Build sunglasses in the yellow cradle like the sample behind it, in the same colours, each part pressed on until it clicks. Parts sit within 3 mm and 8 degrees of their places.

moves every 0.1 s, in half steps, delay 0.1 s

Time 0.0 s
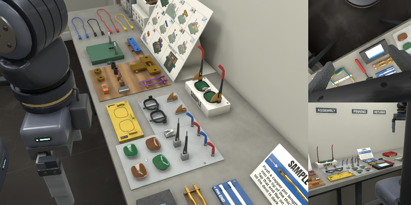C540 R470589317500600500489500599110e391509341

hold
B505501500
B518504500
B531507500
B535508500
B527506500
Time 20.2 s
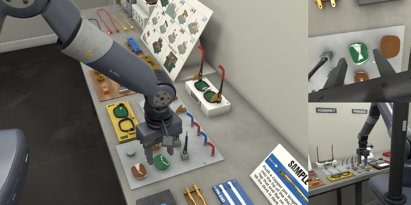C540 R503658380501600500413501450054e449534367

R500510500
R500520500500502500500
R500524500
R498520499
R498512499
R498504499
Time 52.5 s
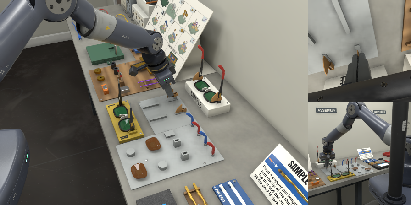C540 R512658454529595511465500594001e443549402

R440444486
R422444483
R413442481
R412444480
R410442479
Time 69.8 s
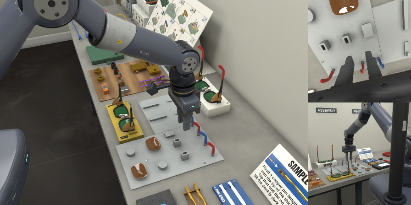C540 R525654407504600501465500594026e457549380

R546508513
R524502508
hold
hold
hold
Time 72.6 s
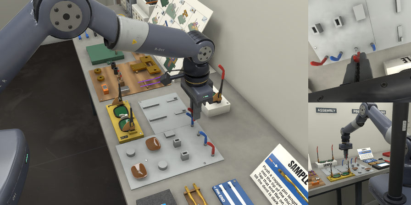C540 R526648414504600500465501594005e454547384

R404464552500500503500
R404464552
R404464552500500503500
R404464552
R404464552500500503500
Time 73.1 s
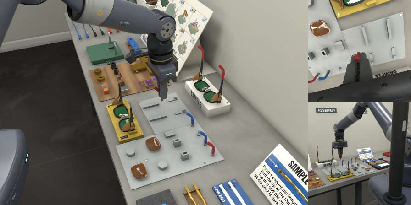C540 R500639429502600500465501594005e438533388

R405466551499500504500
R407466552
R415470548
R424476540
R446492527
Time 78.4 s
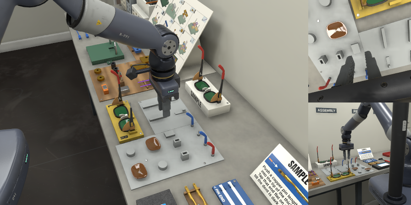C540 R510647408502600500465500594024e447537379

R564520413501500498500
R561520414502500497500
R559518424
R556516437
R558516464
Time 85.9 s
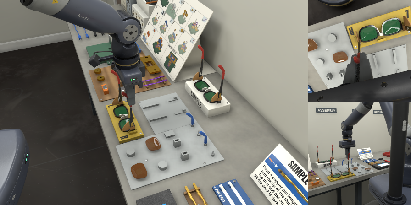C540 R482636414500600500465500594005e428522379

R498516499
R500514497
R498516496
hold
R500500500
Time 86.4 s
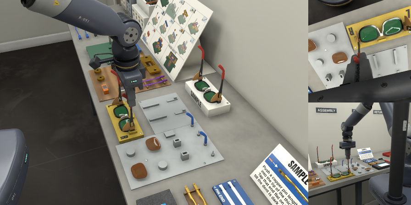C540 R482637414500600500465500594005e429523379

R498500499
hold
R500500497
hold
hold
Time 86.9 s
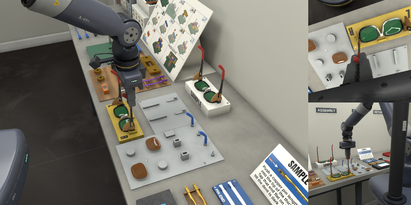C540 R482637414500600500465500594005e429523379

R498500499500500500510
R497500498500500500509
hold
hold
R501496498500500500526
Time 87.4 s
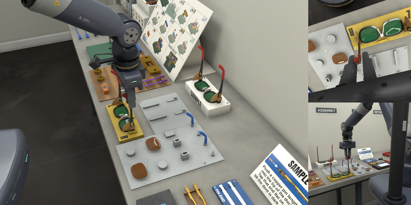C540 R482638414500600500465500594014e429523379

R501478498
R498458499
R497438498
R494428498500500500524
R480430500
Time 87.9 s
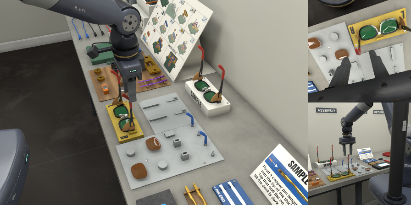C540 R482626414500600500465500594049e423519376

R463444502
R445456503
R434464504501500498500
R440474502
R458482498
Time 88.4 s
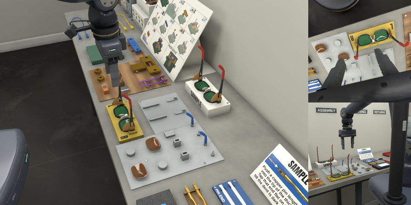C540 R467614415501600500465500594060e410512370

R480490497
R493496500
hold
hold
hold
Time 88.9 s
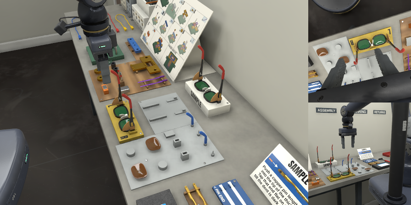C540 R465613415501600500465500594060e408512369

hold
hold
hold
hold
hold
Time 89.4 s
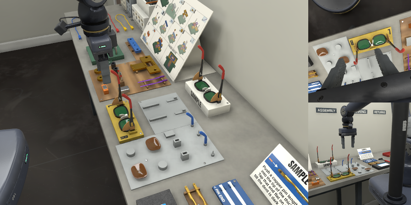C540 R465613415501600500465500594060e408512369

hold
hold
hold
hold
hold
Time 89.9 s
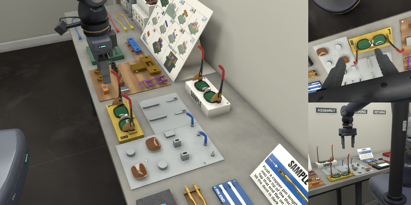C540 R465613415501600500465500594060e408512369

done
